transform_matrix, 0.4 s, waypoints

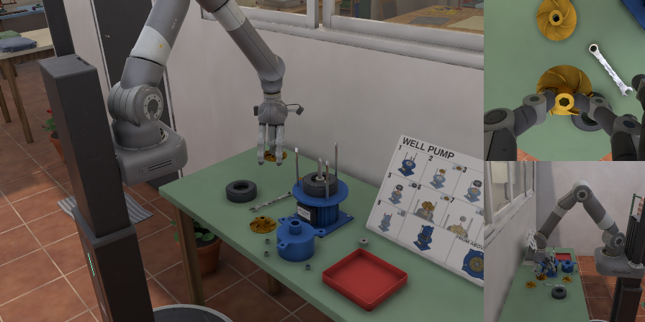R 530 31 153, 0 0 -100, -71 -71 0, 20, tips 0 -23 175, 30 95 177, 0 20 177, -30 95 176. Camera -330 -1245 891, 44 78 -45, 85 -53 -8
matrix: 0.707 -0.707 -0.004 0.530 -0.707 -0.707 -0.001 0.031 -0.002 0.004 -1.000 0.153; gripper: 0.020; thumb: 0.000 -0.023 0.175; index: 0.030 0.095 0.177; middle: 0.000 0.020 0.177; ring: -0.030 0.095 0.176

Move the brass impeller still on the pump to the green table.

matrix: 0.888 -0.460 0.003 0.533 -0.460 -0.888 0.003 0.089 0.001 -0.004 -1.000 0.080; gripper: 0.005; thumb: 0.000 -0.012 0.172; index: 0.030 0.094 0.177; middle: 0.000 0.005 0.172; ring: -0.030 0.095 0.175
